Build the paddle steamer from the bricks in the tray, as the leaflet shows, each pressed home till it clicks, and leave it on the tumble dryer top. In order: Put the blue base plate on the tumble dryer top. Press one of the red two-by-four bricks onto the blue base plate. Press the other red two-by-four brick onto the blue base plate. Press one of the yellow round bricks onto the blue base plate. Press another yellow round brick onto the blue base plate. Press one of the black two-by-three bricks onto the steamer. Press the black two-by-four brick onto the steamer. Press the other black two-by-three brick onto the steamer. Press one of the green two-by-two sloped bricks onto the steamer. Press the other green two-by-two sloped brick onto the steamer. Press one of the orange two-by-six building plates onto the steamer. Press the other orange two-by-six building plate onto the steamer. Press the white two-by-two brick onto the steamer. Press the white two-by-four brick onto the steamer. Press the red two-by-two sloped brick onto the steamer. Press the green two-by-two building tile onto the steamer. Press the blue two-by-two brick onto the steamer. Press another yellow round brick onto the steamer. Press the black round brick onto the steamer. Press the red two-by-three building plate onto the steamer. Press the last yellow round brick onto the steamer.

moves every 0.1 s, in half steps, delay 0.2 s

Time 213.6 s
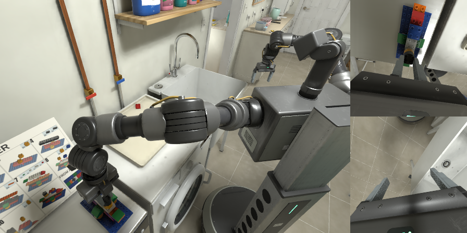C540 R652652533500600500401500486110e700571495 L445657326500600499559500581024e506571330

L500520500
hold
hold
L500510500
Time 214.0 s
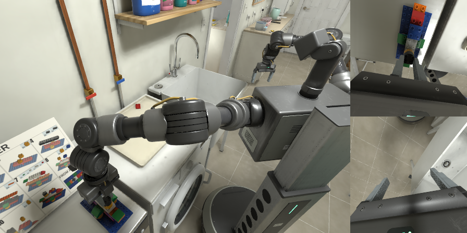C540 R652652533500600500401499486110e700571495 L445657326500600499559501581024e506571329

L501502502502500499510
L501500502502500499508
hold
hold
L500492500
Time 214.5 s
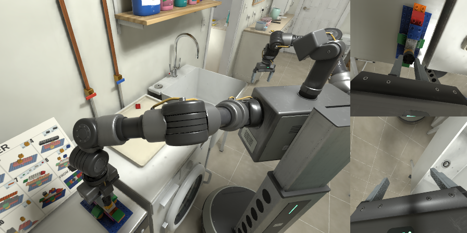C540 R652652533500600500401500486110e699571495 L445657326500600500559500581032e507571329

L501464502
L501438513500504500500
L502454558500522500500
L499490606500542500500
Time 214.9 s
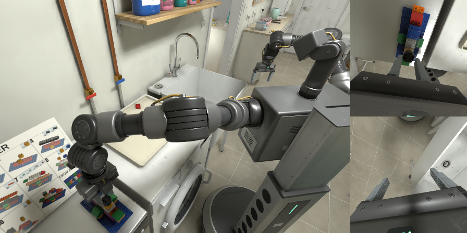C540 R651652533500600500401500486110e700571495 L445653326500600500559500581032e507569330

L496514631500552500500e481494523
L497520637500554500512e471500529
L499522636500554500500e465502536
L500520634500554500500e458502545
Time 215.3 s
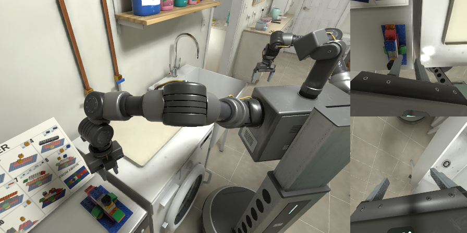C540 R652652533500600500401500486110e700571495 L445651348500600499580500560032e506564335

L501518636502554499500e454504553
L499518636502554499500e451506561
L498520634502554499500e450510568
L499522636500554500500e448514575
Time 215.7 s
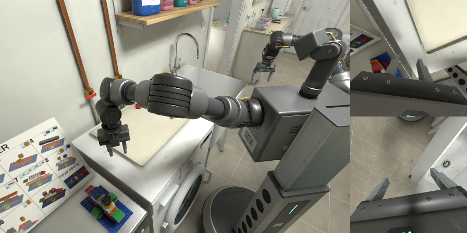C540 R652652533500600500401500486110e700571495 L445655377500600499597500524044e497564345

L498520634500552500500
L499520636502554499500
L499520636502554499500
L498520634501552502500
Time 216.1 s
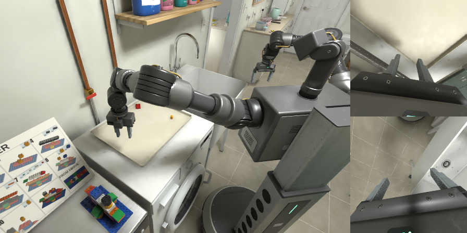C540 R652652533500600500401500486110e700571495 L445659402500600499599500490044e487567361

L499518636501554502500
L498518634502554499500
L499518636502554499500
L499518636503554501500
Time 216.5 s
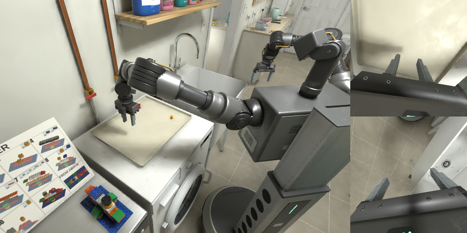C540 R652652533500600500401500486110e700571495 L445663430500600499588500452044e479571383

L497518637503554501500
L499518636503554501500
L498516634503552501500
L499516627503550501500
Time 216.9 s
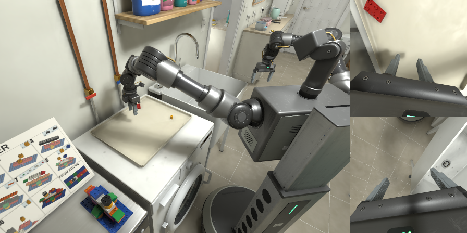C540 R652652533500600500401500486110e699571495 L445667459500600499563499422044e479572411

L499514610501544502500
L498512591501536502500
L498514565503524501500
L500520537503514501500
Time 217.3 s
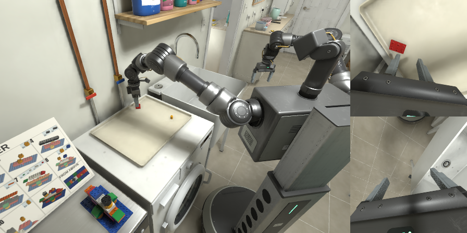C540 R652652533500600500401500486110e700571495 L445672487500600499528499404044e487578438

L500514515
L498504505
L498498501500502500500
hold
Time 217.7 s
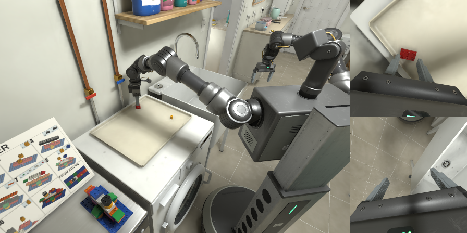C540 R652652533500600500401500486110e700571495 L445675494500600500520500402044e491584447

hold
hold
hold
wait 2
L502498499
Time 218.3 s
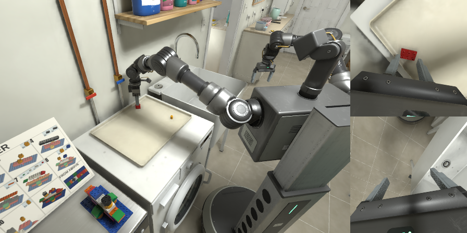C540 R652652533500600500401500486110e700571495 L445675494500600500519500402044e491584447

hold
hold
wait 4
L497488499500482504487
L495478498500462511500
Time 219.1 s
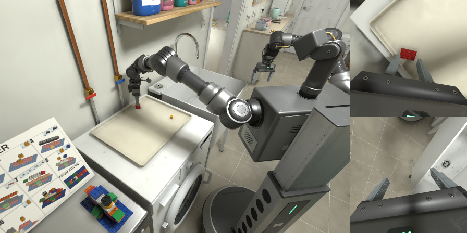C540 R652652533500600500401500486110e700571495 L445675494500600500519500402044e491584447

L494478500500442517500
L493488499502430521500
L491494499505422524500e497502497
L488496498508418525500
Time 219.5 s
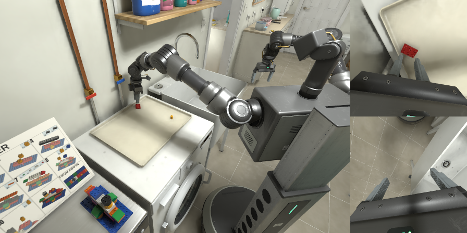C540 R652652533500600500401500486110e699571495 L444671494491600498548503412031e491582446

L488496498512420523500
L490496497514420524500
L492494497517424526500
L491494499519430525500
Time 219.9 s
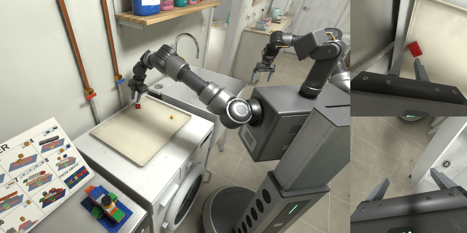C540 R652652533500600500401500486110e700571495 L441671494476597496587520454031e491582446

L491496499518440523500
L493500499516450519500
L496508500512466513500
L498514501507480508500
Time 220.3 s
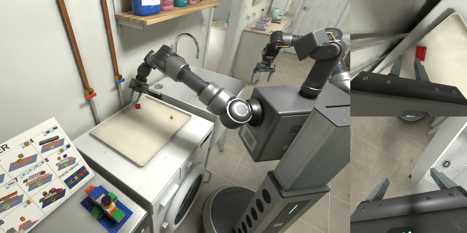C540 R652652533500600500401500486110e700571495 L440670493462592492592538503031e491583446

L500514500
hold
L502502499500500500500
hold
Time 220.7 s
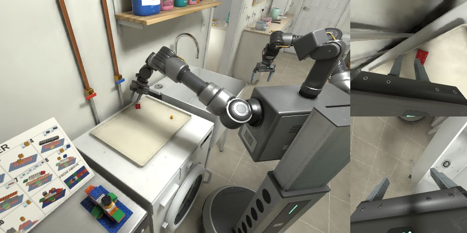C540 R652652533500600500401500486110e700571495 L439672493458591492589543517031e491585447

hold
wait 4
L500512500
L500524500502498499500
L499528498
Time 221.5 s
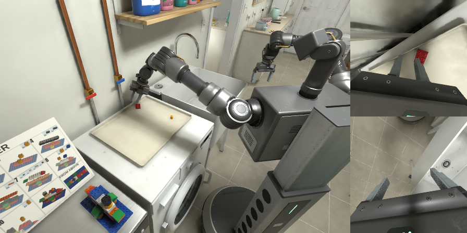C540 R652652533500600500401500486110e700571495 L439672493458591492589543517031e491585447

L499524498
L500516500
L503510501
L512504504
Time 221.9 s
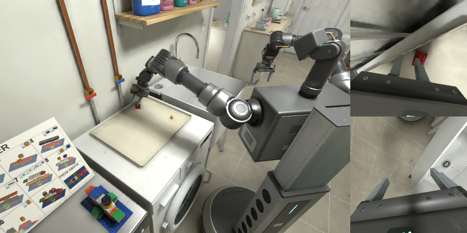C540 R652652533500600500401500486110e700571495 L439678493459591492589542518031e490588448

L521502504
L526500505e500498500
L526498505e499498498
L516482502
